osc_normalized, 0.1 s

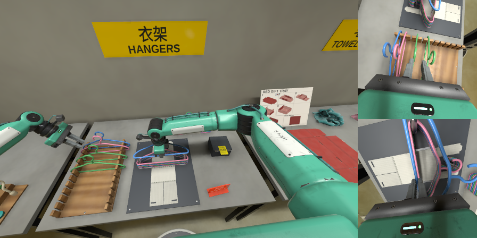R 524 48 129, 0 -1 -100, 100 0 0, 6. L 591 459 195, 0 -56 -83, -100 0 0, 22. Base. Camera 138 -6 744, 73 -8 -68, -11 -99 0

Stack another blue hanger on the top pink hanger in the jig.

[0.007, -0.001, -0.044, 0.000, 0.000, 0.000, 1.00, -0.088, -0.016, -0.013, 0.000, 0.000, 0.000, 0.61, 0.000, 0.000, 0.000]
